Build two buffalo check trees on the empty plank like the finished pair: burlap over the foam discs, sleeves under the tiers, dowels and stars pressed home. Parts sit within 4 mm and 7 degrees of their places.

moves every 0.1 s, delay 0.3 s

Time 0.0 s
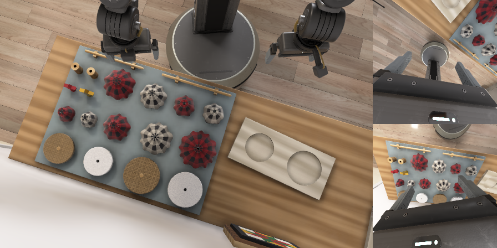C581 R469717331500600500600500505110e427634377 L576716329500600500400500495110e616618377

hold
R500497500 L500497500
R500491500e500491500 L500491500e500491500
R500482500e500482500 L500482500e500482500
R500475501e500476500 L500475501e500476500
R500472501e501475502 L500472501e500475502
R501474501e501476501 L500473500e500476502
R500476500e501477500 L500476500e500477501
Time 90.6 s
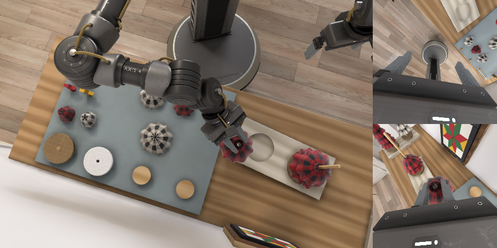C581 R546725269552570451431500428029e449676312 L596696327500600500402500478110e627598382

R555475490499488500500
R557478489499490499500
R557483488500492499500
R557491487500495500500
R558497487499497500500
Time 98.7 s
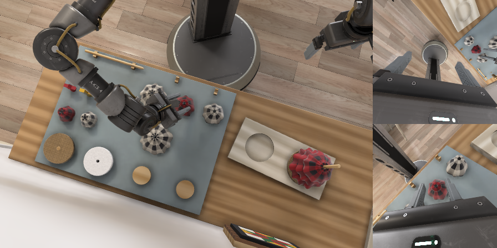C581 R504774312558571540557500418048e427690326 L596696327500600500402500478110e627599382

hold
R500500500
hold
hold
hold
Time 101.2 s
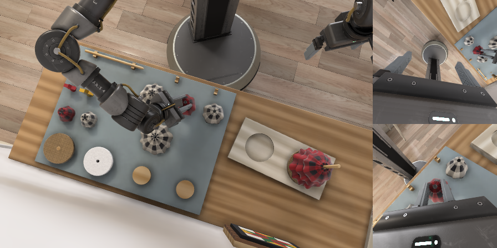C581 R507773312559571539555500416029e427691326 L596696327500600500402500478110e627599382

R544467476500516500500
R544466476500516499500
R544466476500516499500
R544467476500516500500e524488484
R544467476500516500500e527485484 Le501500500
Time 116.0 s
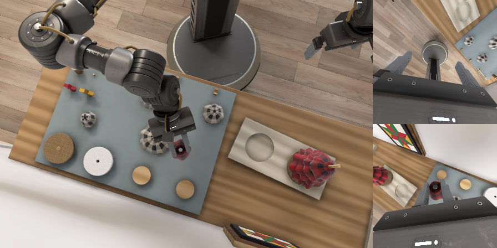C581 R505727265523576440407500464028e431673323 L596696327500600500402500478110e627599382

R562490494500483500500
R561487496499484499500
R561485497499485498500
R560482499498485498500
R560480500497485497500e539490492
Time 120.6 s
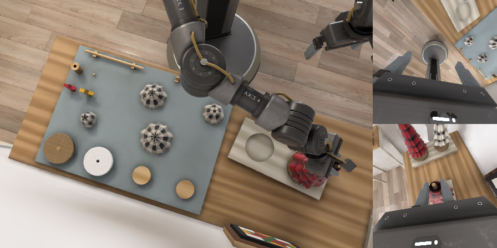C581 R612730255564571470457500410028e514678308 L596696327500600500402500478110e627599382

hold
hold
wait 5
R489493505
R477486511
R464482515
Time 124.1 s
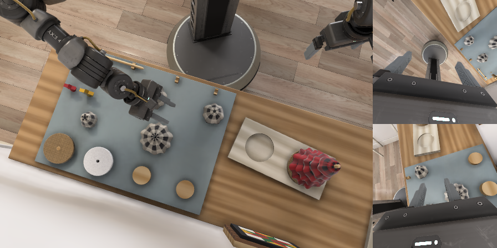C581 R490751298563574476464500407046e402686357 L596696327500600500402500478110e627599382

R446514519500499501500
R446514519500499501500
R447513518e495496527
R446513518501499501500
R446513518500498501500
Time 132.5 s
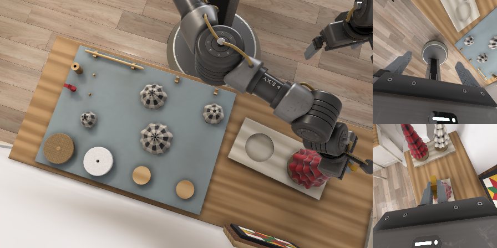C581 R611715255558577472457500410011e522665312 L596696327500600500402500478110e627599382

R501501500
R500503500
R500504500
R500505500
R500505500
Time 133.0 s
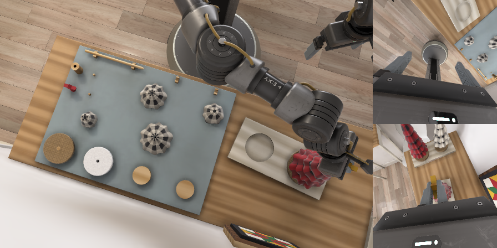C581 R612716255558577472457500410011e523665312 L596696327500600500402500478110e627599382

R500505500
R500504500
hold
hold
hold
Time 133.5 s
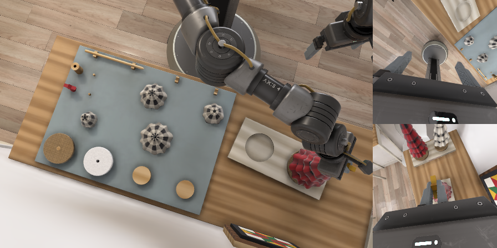C581 R612718255558577472457500410011e523667312 L596696327500600500402500478110e627599382

R500504500
R500509500
R499512500
R499511500501500501500
R499514501501500502500
R500517500
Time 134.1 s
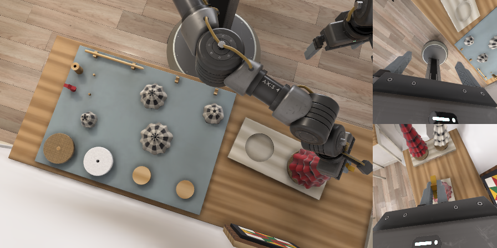C581 R612720255558577473457500410011e522668312 L596696327500600500402500478110e627599382

R500517500
R500516499502500502500
R500509499502500501500
R501502499501500500500
R501501499
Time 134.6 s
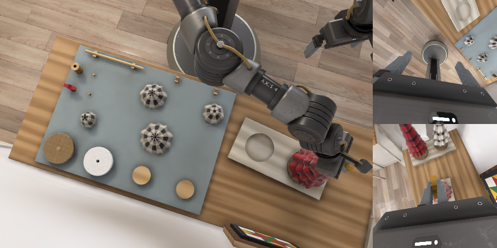C581 R612721255558576472457499410011e522669311 L596696328500600500402500478110e627599382

hold
hold
hold
hold
R500501500500500500519
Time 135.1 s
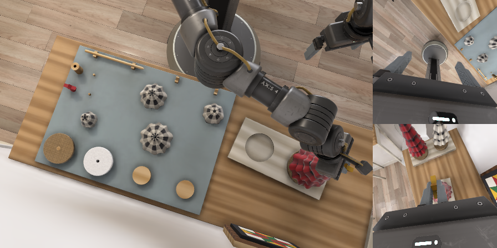C581 R612721255558577472457500410011e522669311 L596696327500600500402500478110e627599382

hold
hold
hold
hold
hold
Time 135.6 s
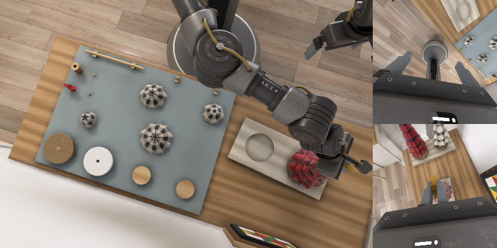C581 R612721255558577472457499410017e522669311 L596696327500600500402500478110e627599382

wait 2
R491490504500500500525
R481480509
R469474511500502500500
R460478512500504500500
R451491508500509500500
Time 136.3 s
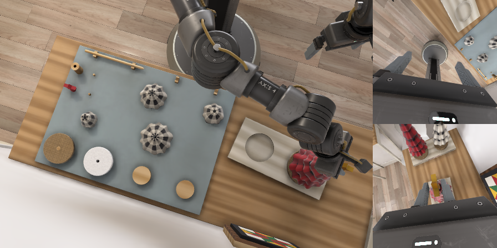C581 R610719256558577472457500410034e520668311 L596696327500600500402500478110e627599382

R446506504500513500500e443503492
R443516501500515500500
R443519500499516500500
R442519501499516500500
R442519501499516501500
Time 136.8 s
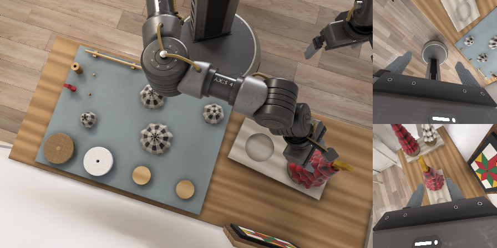C581 R587714260553576463445499417055e495665306 L596696327500600500402500478110e627599382

R442518501499516501500
R443519501499517501500
R442519501499517501500
R443518501499516501500
R442519502499516501500
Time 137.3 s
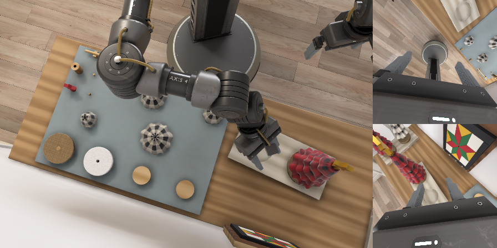C581 R558724260541575448424497436055e472670306 L596696327500600500402500478110e627599382

R442518502499516501500e469504510
R441518502499516501500
R442518501499516501500
R442518502500517501500e473502512
R442518502500517501500e475497512
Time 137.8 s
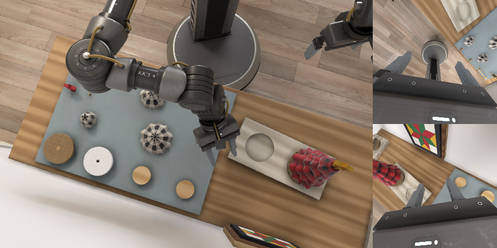C581 R529733261524574437409495460055e454675310 L596696327500600500402500478110e627599382

R442518502499516501500e474497514
R442519503499516502500e476505513
R441518503499516502500e475510515
R442517503500516501500e475509516
R441518503500517501500
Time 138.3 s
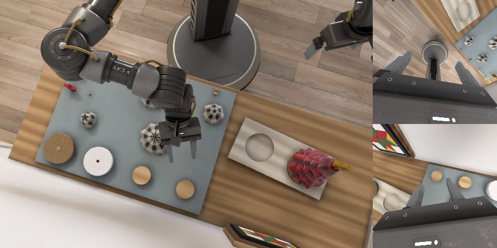C581 R499742262504574432401494487055e439676317 L596696327500600500402500478110e627599382

R441518504500517502500
R442518504499517502500
R442518504499516501500
R441519504499516501500
R441518504500516502500
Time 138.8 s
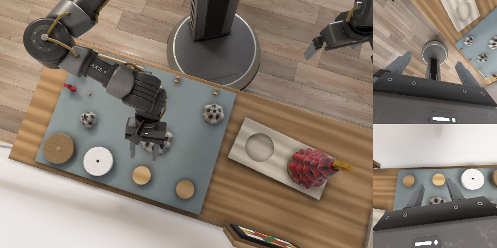C581 R470751264483573434402491516055e427680326 L596696327500600500402500478110e627599382

R442518505500517502500e486504513
R442518505500517502500
R443517504500516501500
R443517505500516501500
R443517505500516502500
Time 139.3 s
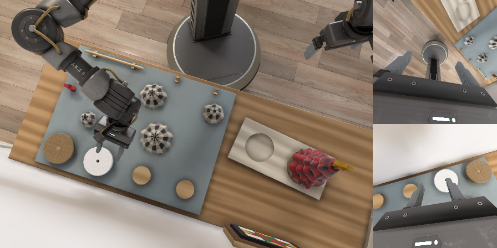C581 R440761266463572441410489543055e417685335 L596696327500600500402500478110e627599382

R446516506500515502500
R449516505500514501500
R454513505500513501500
R471508503500509501500
R489503501
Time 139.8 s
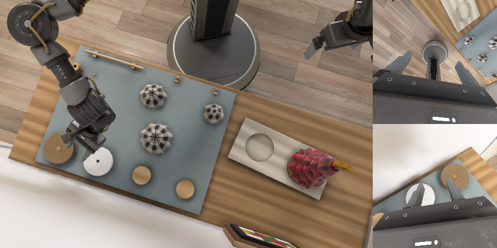C581 R412769268447571454426487566055e412688341 L596696327500600500402500478110e627599382

R500500500
hold
hold
hold
R495508497
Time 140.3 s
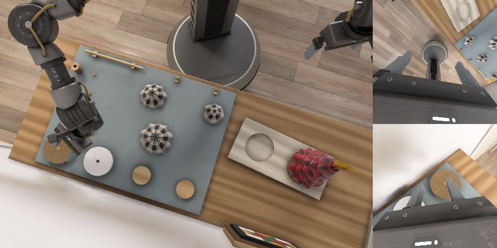C581 R402772269442571460433487573055e412690342 L596696327500600500402500478110e627599382

R491517494
R489524493
R490526494
R494523496
R497517498
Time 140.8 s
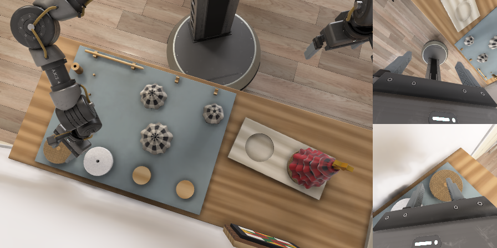C581 R400777268442571460433487573055e412691341 L596696327500600500402500478110e627599382

R500510500
hold
hold
hold
hold
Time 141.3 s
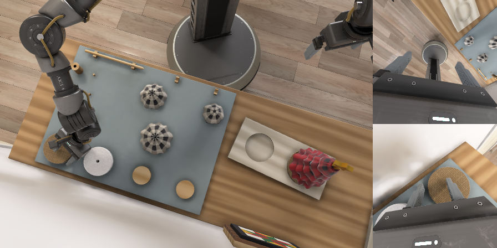C581 R397786266442571460433487573055e415696339 L596696327500600500402500478110e627599382

hold
R500501501
R500502501500500501500
R500504501
R500505500
R500506500
R500500500
hold
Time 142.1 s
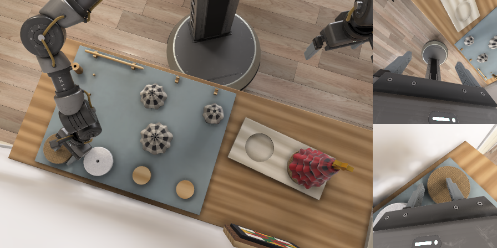C581 R397787266442570460433486573055e415696339 L596696327500600500402500478110e627599382

hold
hold
hold
hold
R500500500500500500497
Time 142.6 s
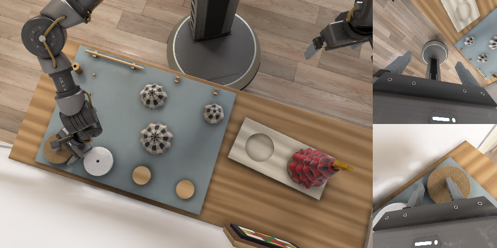C581 R397787266441570460433486573055e415697339 L596696327500600500402500478110e627599382

hold
R500500500500499499497
hold
R500500500500500500497
hold
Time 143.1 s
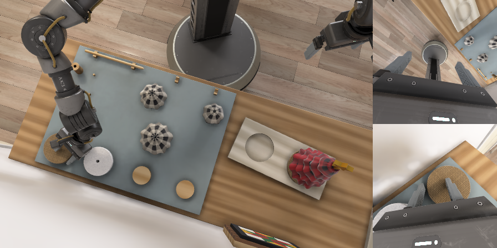C581 R397787267441570460433486573052e415697339 L596696327500600500402500478110e627599382

hold
hold
R501488500
R505476501500499500500
R519471505500494500500
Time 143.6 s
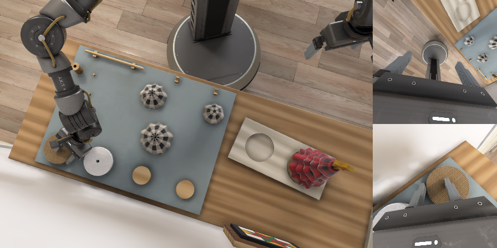C581 R397787267442570460433486573047e415696339 L596696327500600500402500478110e627599382

R535477511500490499500
R547487515500487499500
R550493515500486500500
R545498512500487500500
R533499509500490500500
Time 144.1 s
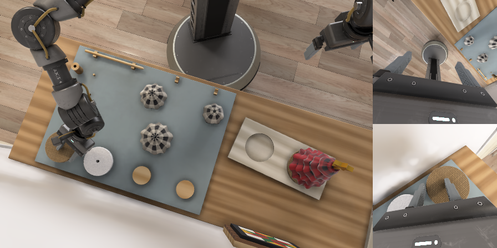C581 R404778269445571456428486568047e411692343 L596696327500600500402500478110e627599382

R519500506
hold
hold
hold
hold
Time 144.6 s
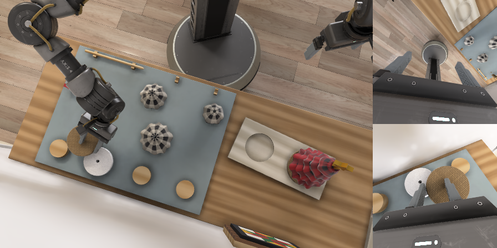C581 R423776274454571446416487553047e410692344 L596696327500600500402500478110e627599382

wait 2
R507502488e509499487
R515504475501499500500
R522505464
R523505464
R520508470
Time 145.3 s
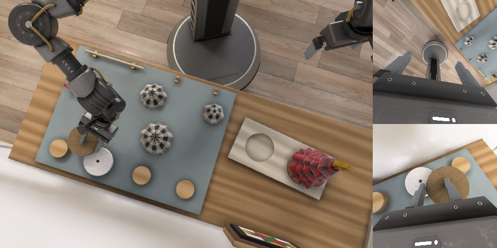C581 R424776273454571446417487553047e411692343 L596696327500600500402500478110e627599382

R513509480
R506507491
R502502497
hold
hold
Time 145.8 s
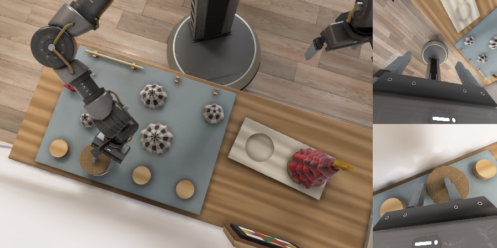C581 R434780258455571447416486552047e423695330 L596696327500600500402500478110e627599382

hold
R500500500499500500500
R500501500499501500500
R500503501
R500504500
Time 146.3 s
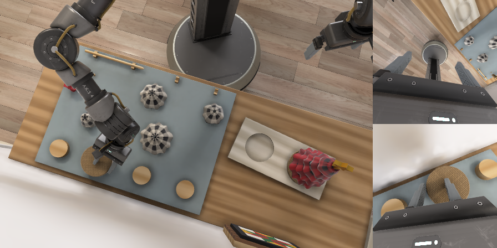C581 R434780257455571446416486552047e424696329 L596696327500600500402500478110e627599382

R500505500
R500506500
R500506501
R500506501
R501506500
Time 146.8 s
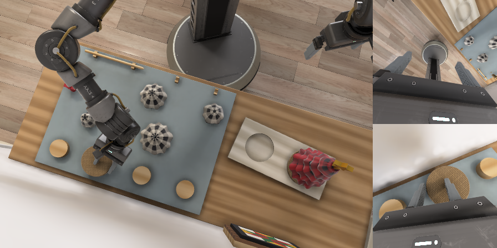C581 R434782257454571446416487553047e425696329 L596696327500600500402500478110e627599382

R501506500
R500504500
R500499500
hold
hold
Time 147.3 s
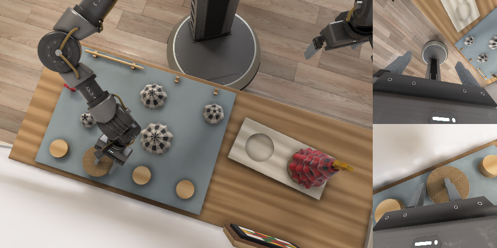C581 R434785257454571446417487553047e425698329 L596696327500600500402500478110e627599382

hold
hold
hold
R500500500500500500508
hold
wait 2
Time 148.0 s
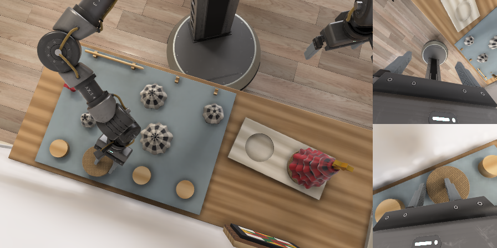C581 R434785257454571446416487553047e425698329 L596696327500600500402500478110e627599382

hold
hold
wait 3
R502488503
R503477507502501498500
R502476512505504494500
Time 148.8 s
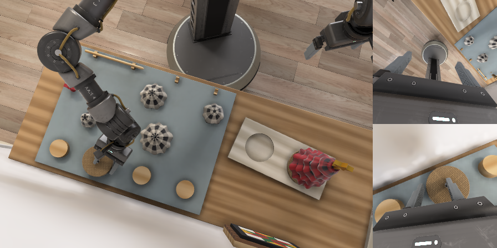C581 R434785257454571446416487553055e425698329 L596696327500600500402500478110e627599382

R500486518510508490500
R499494520512509488500
R499500520513510487500
R499502520512510487500
R499502520512510486500
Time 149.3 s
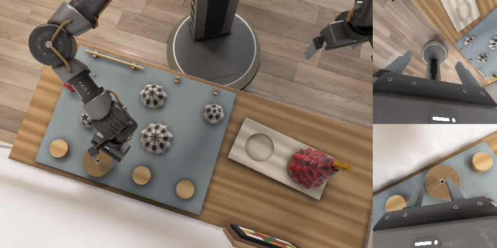C581 R435777262458579456419490558055e423694330 L596696327500600500402500478110e627599382

R500501521511509486500
R501501523511510486500
R502501525510510486500
R502502526510510485500
R502502528509511485500
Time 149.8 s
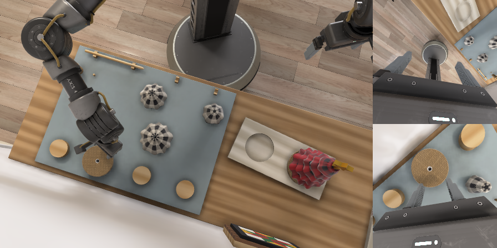C581 R434777272474594479428495569055e420691333 L596696327500600500402500478110e627599382

R504501530509511485500
R505501534508512486500
R506501537508512486500
R508502541507512485500
R508501543506512485500
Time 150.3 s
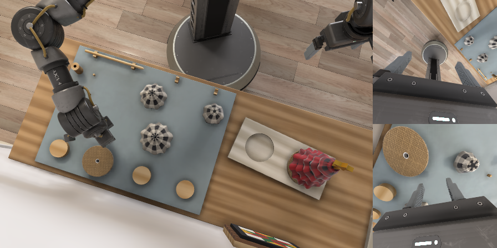C581 R436778286497600497441500581055e414690339 L596696327500600500402500478110e627599382

R509501545506514486500
R509501545505514486500
R509500544504515487500
R508499542503515487500
R508498541503516488500
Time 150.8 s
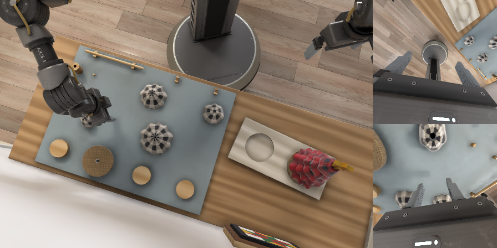C581 R440779308521597507461502592055e404690354 L596696327500600500402500478110e627599382

R508498540503516488500
R508497540502517488500
R507497538501517489500e491483542
R506497537501518489500e493485543
R506496536500517489500e496486542
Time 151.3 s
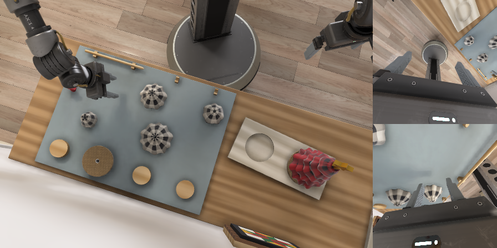C581 R444779328543590503488502599055e396683374 L596696327500600500402500478110e627599382

R505496536500517489500e497483541
R505496533499516491500e500484535
R504497527499514492500e501487528
R503498520499511494500e501492522
R501499511
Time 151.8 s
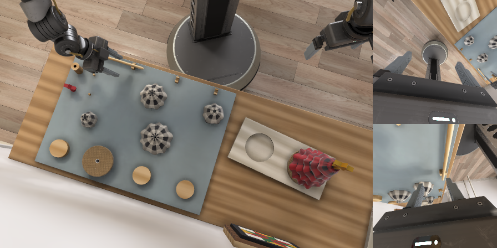C581 R447777347558581488519501598055e393675395 L596696327500600500402500478110e627599382

R500499503500502499500
hold
hold
hold
hold
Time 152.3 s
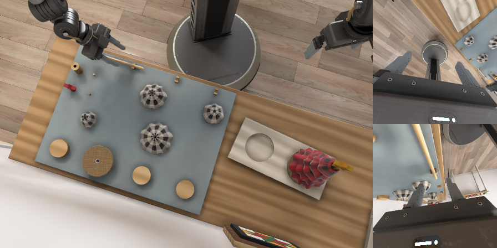C581 R448776354561577480531500595055e393671404 L596696327500600500402500478110e627599382

R500510501500499500473
R500521500
R499529499
R499529499
R499525500
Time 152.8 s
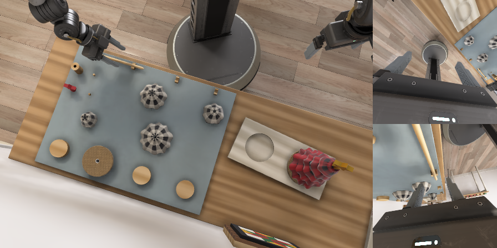C581 R448779354561577480530500595055e393671403 L596696327500600500402500478110e627599382

R500519501
R500510501
hold
hold
hold
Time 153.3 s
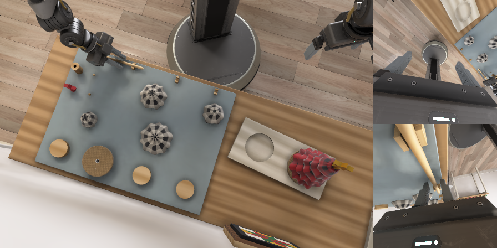C581 R448791353561577481530500595028e392678392 L596696327500600500402500478110e627599382

hold
R501500500500500500472
hold
hold
hold
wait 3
